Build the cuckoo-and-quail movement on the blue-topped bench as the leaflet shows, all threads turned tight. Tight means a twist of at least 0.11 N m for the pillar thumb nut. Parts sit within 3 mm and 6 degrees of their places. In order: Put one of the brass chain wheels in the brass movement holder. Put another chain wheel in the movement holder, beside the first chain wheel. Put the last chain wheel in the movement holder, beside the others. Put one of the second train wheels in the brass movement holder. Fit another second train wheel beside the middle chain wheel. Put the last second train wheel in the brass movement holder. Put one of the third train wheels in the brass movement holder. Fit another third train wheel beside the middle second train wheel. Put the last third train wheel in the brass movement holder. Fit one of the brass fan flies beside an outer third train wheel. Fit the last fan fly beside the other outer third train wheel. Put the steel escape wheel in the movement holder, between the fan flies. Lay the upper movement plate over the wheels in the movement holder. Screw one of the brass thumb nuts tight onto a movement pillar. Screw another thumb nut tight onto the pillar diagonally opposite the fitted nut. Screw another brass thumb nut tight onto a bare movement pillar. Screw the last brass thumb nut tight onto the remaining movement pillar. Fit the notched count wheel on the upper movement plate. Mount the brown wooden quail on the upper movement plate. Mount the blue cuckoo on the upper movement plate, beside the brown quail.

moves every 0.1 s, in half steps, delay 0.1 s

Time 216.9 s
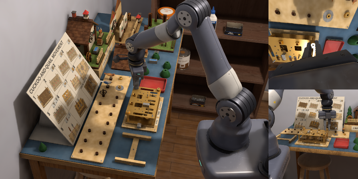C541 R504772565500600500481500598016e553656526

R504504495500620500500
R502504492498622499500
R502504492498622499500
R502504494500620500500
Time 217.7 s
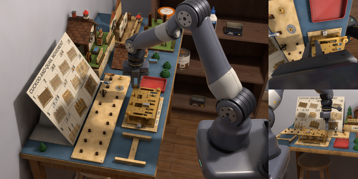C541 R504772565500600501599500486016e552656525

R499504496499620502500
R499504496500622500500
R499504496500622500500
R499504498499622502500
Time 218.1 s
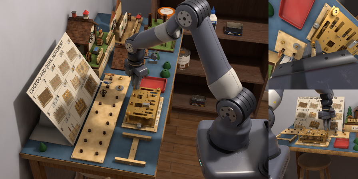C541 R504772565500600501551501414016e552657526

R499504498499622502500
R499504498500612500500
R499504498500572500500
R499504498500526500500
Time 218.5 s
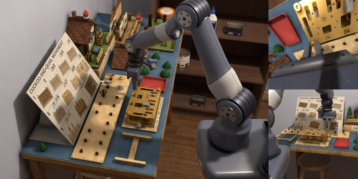C541 R504772565500600500466500406016e552657526

hold
hold
R499504498500450500510
R499504498500400500505
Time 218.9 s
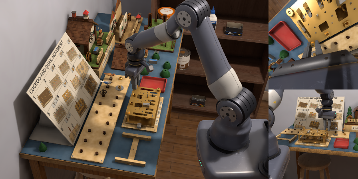C541 R504772565500600500455500411016e552657526

R501502498500382500500
R502498499498380499500
R502498499498382499500
R500500500498378501500
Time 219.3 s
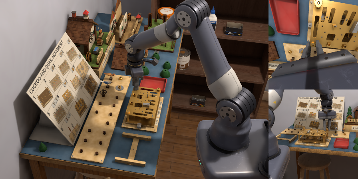C541 R504773564500600500533500406021e552657526

R500500500499380502500
R502498501500378500500
R502498499500378500500
R501498498498382499500
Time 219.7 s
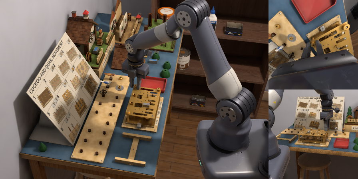C541 R504773565500600500595500468021e552657526

R502498501498382499500
R502500501500382500500
R502500499500380500500
R501498498500382500500
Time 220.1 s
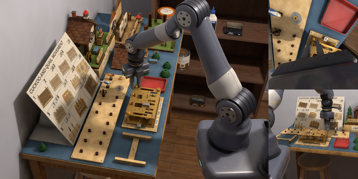C541 R504772565500600500589500545021e552657526

R501498498498380499500
R501498498498380499500
R502500501500380500500
R502498501500378500500
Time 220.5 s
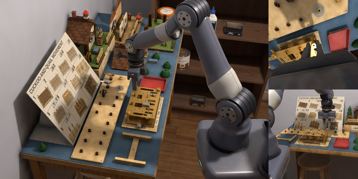C541 R504772564500600500511500599021e552657526

R502498501500380500500
R500498500500378500500
R501500498498378499500
R501500498498378499500
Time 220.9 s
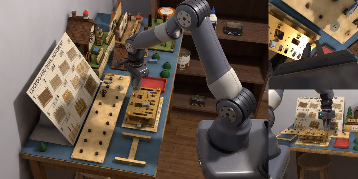C541 R504772565500600500429500570021e552657526

R502500499500380500500
R502498499500380500500
R502498501500378500500
R500498500498386499500
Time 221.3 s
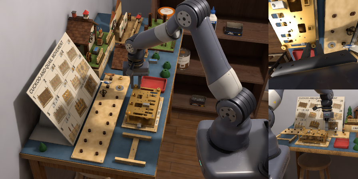C541 R504772564500600500401500488021e552657526

R502498501498432499500
R500500500499474502500
hold
R502498499
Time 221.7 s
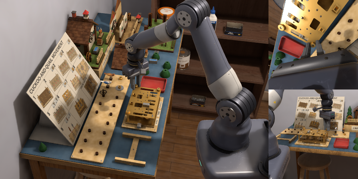C541 R504772565500600500421500438021e552657526

R502498499500510500490
R501498498500552500500
R500500500500594500500
R500500500500614500500
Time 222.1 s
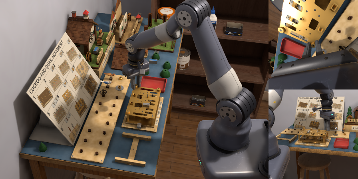C541 R505772564500600500413500452016e552657526

R500500500502618501500
R502500501502622499493
R502500499500622500500
R502500499500618500500
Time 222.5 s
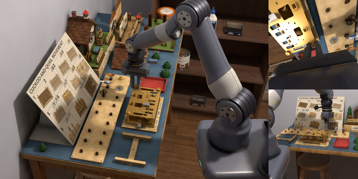C541 R504772564500600500407500537016e552657526

R502500499500620500500
R504500499500618500500
R505500497500622500500
R505500497501622498500
